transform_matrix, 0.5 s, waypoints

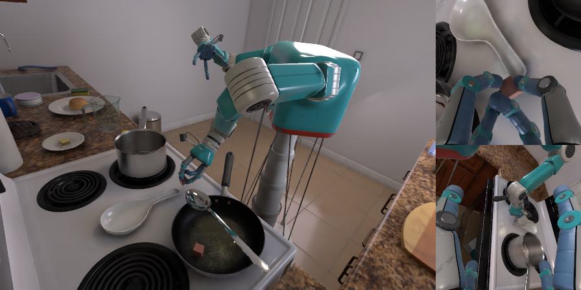R 393 -51 344, -33 86 -39, 93 36 2, 126, tips 0 -73 123, 72 0 123, 0 72 123, -72 0 123. L 421 386 59, 49 48 -73, 69 -73 -1, 15, tips 0 17 124, 18 0 123, 0 -11 124, 15 0 95. Camera 334 965 551, -1 -86 -52, -99 -5 10
right matrix: -0.153 0.932 -0.328 0.393 0.355 0.361 0.862 -0.051 0.922 0.016 -0.386 0.344; gripper: 0.126; thumb: 0.000 -0.073 0.123; index: 0.072 0.000 0.123; middle: 0.000 0.072 0.123; ring: -0.072 0.000 0.123
left matrix: 0.532 0.688 0.493 0.421 0.496 -0.725 0.478 0.386 0.687 -0.010 -0.727 0.059; gripper: 0.015; thumb: 0.000 0.017 0.124; index: 0.018 0.000 0.123; middle: 0.000 -0.011 0.124; ring: 0.015 0.000 0.095

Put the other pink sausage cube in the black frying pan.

right matrix: -0.155 0.932 -0.327 0.392 0.355 0.361 0.862 -0.050 0.922 0.017 -0.387 0.344
left matrix: 0.714 0.519 0.469 0.392 0.434 -0.855 0.285 0.461 0.549 0.000 -0.836 0.131; gripper: 0.001; thumb: 0.000 0.008 0.119; index: 0.019 0.000 0.123; middle: 0.000 0.001 0.118
